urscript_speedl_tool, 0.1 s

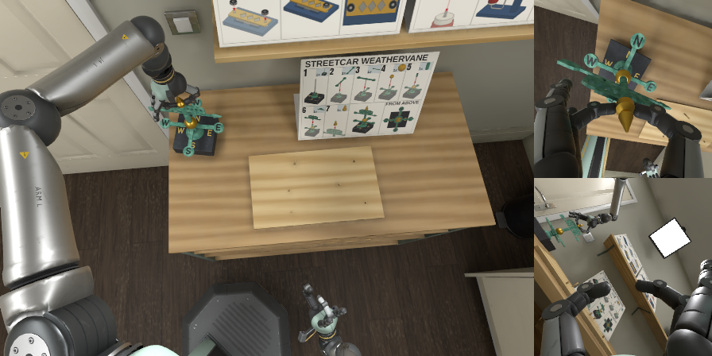R 131 1010 -44, -29 -62 73, 44 -76 -48, 32, tips 0 -26 129, 23 102 129, 0 24 131, -23 103 129. L -263 863 487, 2 100 -1, 97 -2 25, 19, tips 0 22 129, 23 -78 145, 0 -15 130, -23 -78 145. Base. Camera 1960, -1 96 29, 100 1 0

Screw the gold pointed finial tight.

speedl(in_tool([0.000, 0.000, 0.000, 0.00, 0.00, 0.00]), a=5) # right
rq_move(190) # right
set_thumb([0.000, 0.000, 0.000]) # right
set_index([0.000, 0.000, 0.000]) # right
set_middle([0.000, 0.000, 0.000]) # right
set_ring([0.000, 0.000, 0.000]) # right
speedl(in_tool([-0.008, -0.014, 0.001, 0.05, -0.04, -1.71]), a=5) # left
rq_move(247) # left
set_thumb([0.000, 0.000, 0.000]) # left
set_index([0.000, 0.000, 0.000]) # left
set_middle([0.000, 0.000, 0.000]) # left
set_ring([0.000, 0.000, 0.000]) # left
set_base([0.000, 0.000, 0.00])
